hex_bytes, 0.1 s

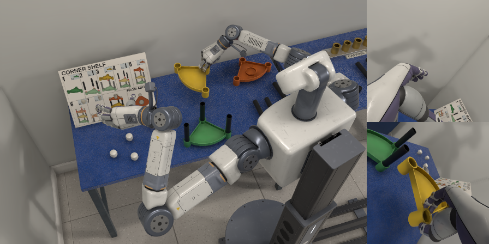R 65 1435 1365, -29 93 20, -74 -9 -66, 26, tips 14 26 124, 24 67 126, 6 68 125, -10 41 57, -21 41 52. L -254 1015 814, -39 45 81, 91 3 42, 96, tips 15 12 123, 21 -106 124, 4 -106 125, -13 -107 122, -28 -104 102. Base. Camera 1632, -3 81 58, 100 3 0

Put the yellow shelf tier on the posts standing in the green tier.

85889B7367828106AAE08800800800800800800800800800800800800800800800800800800800800800000800800800800800800800800800800800800800800800800800800
